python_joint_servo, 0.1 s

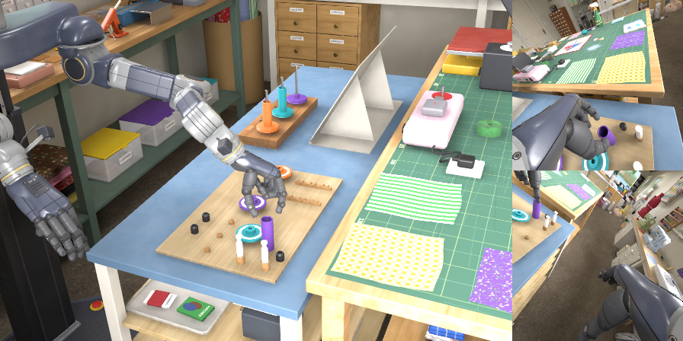R joints 43 49 -34 118 35 -115 18, 457 -258 173, 0 0 -100, 100 0 0, 96, tips 15 -12 123, 21 106 124, 4 106 125, -13 107 122, -28 104 102. L joints 9 78 -71 56 33 -83 92, 701 90 113, 18 -19 -97, -71 -70 0, 23, tips 15 -20 125, 15 -74 126, 6 -43 74, -10 -40 66, -22 -39 60. Torso joints 526. Base. Camera 1282 -827 808, -48 73 -48, 85 53 -5
right.servo_j([0.751, 0.853, -0.595, 2.065, 0.608, -2.015, 0.313])
right.gripper.move(0.096)
right.move_thumb(0.015, -0.012, 0.123)
right.move_index(0.021, 0.106, 0.124)
right.move_middle(0.004, 0.106, 0.125)
right.move_ring(-0.013, 0.107, 0.122)
right.move_little(-0.028, 0.104, 0.102)
left.servo_j([0.160, 1.363, -1.234, 0.971, 0.570, -1.452, 1.601])
left.gripper.move(0.023)
left.move_thumb(0.015, -0.020, 0.125)
left.move_index(0.015, -0.074, 0.126)
left.move_middle(0.006, -0.043, 0.074)
left.move_ring(-0.010, -0.040, 0.066)
left.move_little(-0.022, -0.039, 0.060)
torso.move(0.526)
base.move(0.000, 0.000, 0.000)

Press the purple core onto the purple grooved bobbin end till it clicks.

left.move_thumb(0.016, -0.021, 0.124)
left.move_middle(0.006, -0.044, 0.074)
left.move_little(-0.021, -0.039, 0.060)
